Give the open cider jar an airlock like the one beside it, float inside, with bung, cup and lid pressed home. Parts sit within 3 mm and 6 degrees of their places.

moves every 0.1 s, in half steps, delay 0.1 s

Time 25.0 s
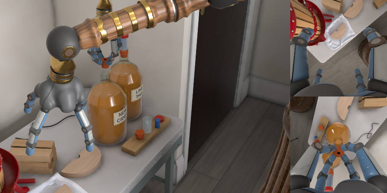C531 R461676611497600500436498577029t500476678i523500678m500525677r475500677e567594613 L441664482482597516549495587195t500610679i610500679m500390679r390500679e550571502

R501522489
R500516494
R503512497
R503508497
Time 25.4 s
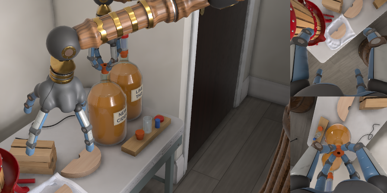C531 R460681610497600500436498577030t500476678i524500678m500525677r474499678e566596611 L440664482482597516549495587195t500610679i610500679m500390679r390500679e550571502

R502504499
hold
hold
R503496497
R503498497i472500483m502474485r528499484
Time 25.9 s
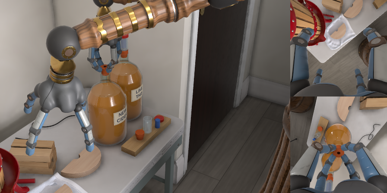C531 R460683610497600500436498577031t500476678i524500678m499526678r474499678e566596611 L440664482482597516549495587195t500610679i610500679m500390679r390500679e550571502

R501504497
R502512499
R504518499
R503520497
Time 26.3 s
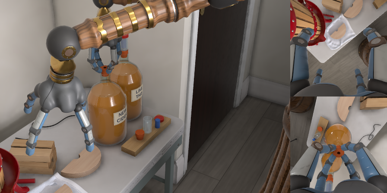C531 R461684610497600500436498577031t500476678i525500678m500526678r474500678e566597610 L441664482482597516549495587195t500610679i610500679m500390679r390500679e550571502

R505522496t500521488i469500481m501471483r530498482
R505526496t500523486i465500477m500467479r533500479
R503526497t500526484i462500474m500464476r536500476
Rt500527483i460500472m500462474r538500474
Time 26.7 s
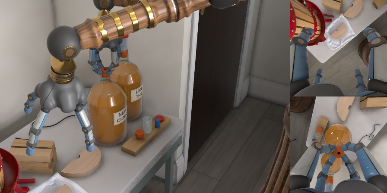C531 R461685610496600500436497577030t500476677i524500678m500526677r475500677e566597610 L441664481482597516550495587195t500610679i610500679m500390679r390500679e550571501

hold
hold
R504516499
R504508499
R502502499
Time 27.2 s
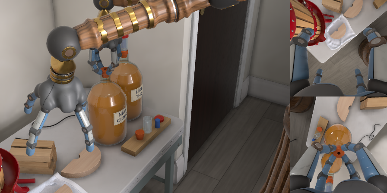C531 R461685610497600500436498577030t500477677i524501678m500526677r475501677e566597610 L441664481482597516550495587195t500610679i610500679m500390679r390500679e550571501

R502496499
R502494499
hold
hold
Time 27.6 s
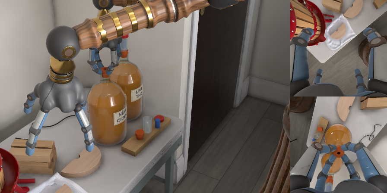C531 R461685610497600500436498577030t500476677i524500678m500526677r474500677e566597610 L440664482482597516549495587195t500610679i610500679m500390679r390500679e550571502

Rt500521488i469500481m500470482r530500482
R502494499500500500500t500507497i489500495m500489495r511500495
Rt500499500i501500500m500501500r499500500
R502496499
Rt500499499i501500499m500501499r499500499
Rt500499499i501500499m500501499r499500499
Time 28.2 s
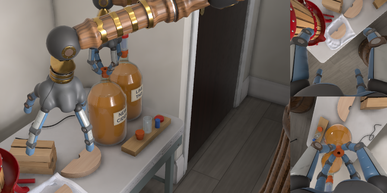C531 R461685610497600500436498577036t500473678i527500679m500528678r472500678e566597610 L441664482482597516549495587195t500610679i610500679m500390679r390500679e550571502

Rt500497499i503500499m500504499r497500499
Rt500497499m500503500r497500500
Rt500498500m500501500r498500500
Rt500498501i503500501m500500501r499500501
Rt500498501i503500501m500501501r499500501
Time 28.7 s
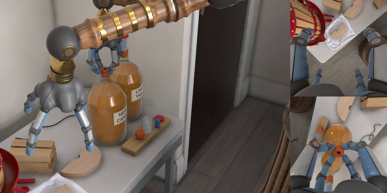C531 R461685610497600500436498577042t500469678i531500678m500531678r469500678e566597610 L441664482482597516550495587195t500610679i610500679m500390679r390500679e550571502

Rt500498501r498500501
Rt500498501m500501501
Rm500501501r499500501
Ri501500500
R501496497t500497500i503500500m500503500r497500500
R501488497t500495500i505500500m500505500r495500500
R503476497
R504468494501500502500
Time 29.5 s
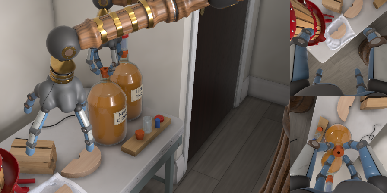C531 R460684610497600500436498577050t500465679i535500679m500535679r465500679e566597610 L440664482482597516549495587195t500610679i610500679m500390679r390500679e550571502

R504468488501500504500
R507480466504502511500
R512494447506504519500
R516502434508504523500e560536471
